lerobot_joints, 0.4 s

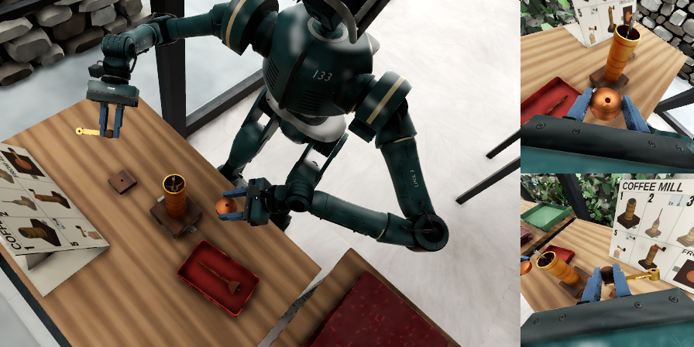R joints 18 56 -3 118 -107 63 -8, 506 -274 1002, 68 48 -56, 59 -81 1, 20. L joints 66 54 -81 126 -120 40 18, 431 52 922, 39 -67 -63, -86 -51 2, 53. Torso joints 362. Base. Camera 769 242 1754, -49 -19 -85, -60 78 17
{"right_j1.pos": 18.3, "right_j2.pos": 55.9, "right_j3.pos": -3.1, "right_j4.pos": 118.1, "right_j5.pos": -106.6, "right_j6.pos": 63.4, "right_j7.pos": -7.6, "right_grip.pos": 18, "left_j1.pos": 66.2, "left_j2.pos": 54.2, "left_j3.pos": -80.9, "left_j4.pos": 125.9, "left_j5.pos": -120.2, "left_j6.pos": 39.7, "left_j7.pos": 18.0, "left_grip.pos": 49, "t1.pos": 362.3, "forward.pos": 0.0, "left.pos": 0.0, "turn_left.pos": 0.0}

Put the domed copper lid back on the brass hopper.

{"right_j1.pos": 18.3, "right_j2.pos": 56.0, "right_j3.pos": -3.0, "right_j4.pos": 118.1, "right_j5.pos": -106.5, "right_j6.pos": 63.5, "right_j7.pos": -7.6, "right_grip.pos": 0, "left_j1.pos": 76.5, "left_j2.pos": 42.5, "left_j3.pos": -77.1, "left_j4.pos": 119.0, "left_j5.pos": -107.5, "left_j6.pos": 47.7, "left_j7.pos": 14.2, "left_grip.pos": 40, "t1.pos": 361.8, "forward.pos": 0.0, "left.pos": 0.0, "turn_left.pos": 0.0}
